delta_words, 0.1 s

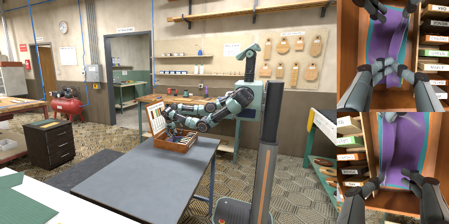R 82 582 1580, 13 98 -18, -88 20 42, 35, tips 0 -27 145, 12 25 147, -12 26 147. L 33 574 1470, 18 95 26, 90 -6 -43, 0, tips 0 6 143, 12 -6 145, -12 -7 145. Base. Camera 1458, 0 24 97, 100 0 0

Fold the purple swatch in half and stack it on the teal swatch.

R left 1 up 3 away 1 tipaway 0t500500500i500500500m500500500 L left 2 up 3 away 1 tipaway 0t500494497i500505498m500504499 B500500500
